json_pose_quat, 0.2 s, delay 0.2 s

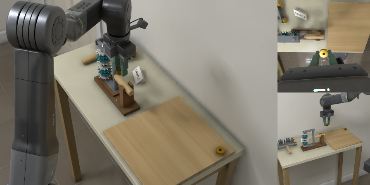R 571 123 226, 0 -1 -100, -26 -97 1, 28. Camera -207 -527 1102, 58 43 -70, 59 -80 0
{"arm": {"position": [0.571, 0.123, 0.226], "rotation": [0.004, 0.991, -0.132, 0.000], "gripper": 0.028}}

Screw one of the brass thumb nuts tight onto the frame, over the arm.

{"arm": {"position": [0.609, 0.169, 0.257], "rotation": [0.000, 1.000, 0.011, -0.001], "gripper": 0.001}}
